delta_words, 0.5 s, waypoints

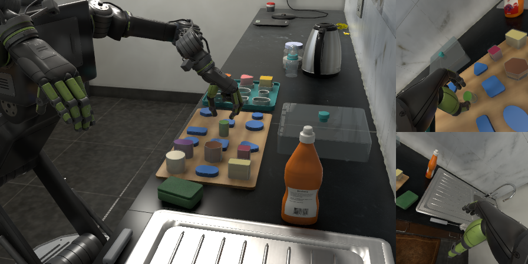R -247 312 735, 0 100 0, 87 0 -50, 96, tips 15 -12 123, 21 106 124, 4 106 125, -13 107 122, -28 104 102. L 69 519 1215, 0 100 1, -97 0 24, 37, tips 15 -21 125, 23 -72 125, 7 -73 125, -10 -40 66, -22 -39 60. Base. Camera 602, -1 43 90, 100 1 0

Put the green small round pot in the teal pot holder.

R tipaway 0t500500500 L left 1 down 32 away 3 ccw 1 open 1t500500500i500500500m500500500r500500500l500500500 B500500500
